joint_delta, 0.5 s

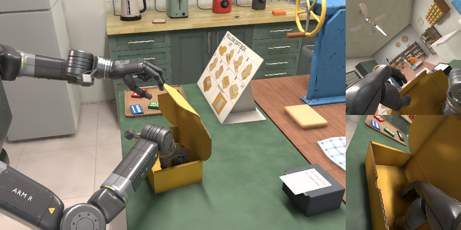R joints 45 15 -50 84 45 -66 -3, 515 2 17, 0 1 -100, 65 76 1, 48, tips 14 13 124, 24 76 125, 6 76 124, -10 41 61, -22 40 56. L joints 62 29 -61 130 6 -89 63, 484 47 286, 61 -10 -79, -77 13 -62, 30, tips 15 -24 125, 24 -69 125, 6 -69 125, -9 -40 65, -21 -39 60. Torso joints 347. Base. Camera 331 -808 688, 20 85 -49, 97 -25 -3

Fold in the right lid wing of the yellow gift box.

R532525529580538450519496t502505500i500500500m500500501r500499503l501500503 L491518511498562518481518t500511500i500489500m500488500r500500499l500500500 T499 B500500500
